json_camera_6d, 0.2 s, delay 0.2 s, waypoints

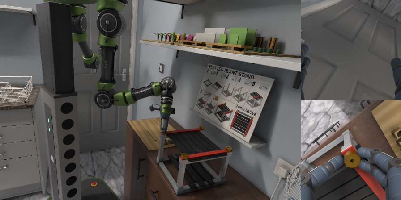R 69 158 996, -7 92 39, 15 -38 91, 22, tips 0 -20 144, 12 19 146, -12 19 146. L -497 -315 1948, -6 68 73, -76 45 -47, 126, tips 0 75 145, 12 -74 147, -12 -74 147. Base. Camera 1471, 8 -94 -32
{"right": {"position": [0.069, 0.158, 0.996], "rotation": [-0.987, -0.119, 0.110, 0.147, -0.381, 0.913], "gripper": 0.022, "thumb": [0.000, -0.020, 0.144], "index": [0.012, 0.019, 0.146], "middle": [-0.012, 0.019, 0.146]}, "left": {"position": [-0.497, -0.315, 1.948], "rotation": [0.648, 0.584, -0.489, -0.760, 0.446, -0.473], "gripper": 0.126, "thumb": [0.000, 0.075, 0.145], "index": [0.012, -0.074, 0.147], "middle": [-0.012, -0.074, 0.147]}, "base": [0.000, 0.000, 0.000]}

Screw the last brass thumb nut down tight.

{"right": {"position": [0.071, 0.158, 0.996], "rotation": [-0.707, 0.168, -0.687, -0.694, -0.356, 0.626], "gripper": 0.025, "thumb": [0.000, -0.020, 0.146], "index": [0.012, 0.017, 0.147], "middle": [-0.012, 0.017, 0.147]}, "left": {"position": [-0.497, -0.315, 1.948], "rotation": [0.648, 0.584, -0.489, -0.760, 0.447, -0.472], "gripper": 0.126, "thumb": [0.000, 0.075, 0.145], "index": [0.012, -0.074, 0.147], "middle": [-0.012, -0.074, 0.147]}, "base": [0.000, 0.000, -0.001]}
